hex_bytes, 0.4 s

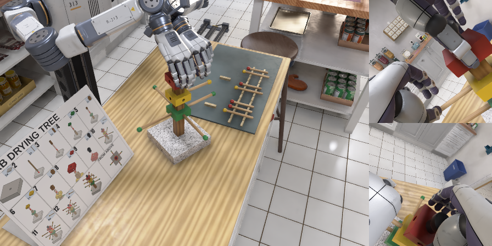R -10 589 799, 1 100 0, 61 -1 -79, 76, tips 15 1 124, 21 92 126, 4 91 126, -13 90 122, -27 90 109. L 55 628 864, 32 90 -30, -49 42 77, 19, tips 15 -30 124, 24 -63 126, 7 -64 125, -10 -40 66, -21 -39 60. Base. Camera 882, 0 70 71, 100 -1 0

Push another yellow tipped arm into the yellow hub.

8027FB72681280155B3BA7FE81F8018008008007FF7F08018008008007F081C8005127AB8F97547FDB4BE6A8027E97FA7F98137ED7F980C8068017FF8088047F980C800800800
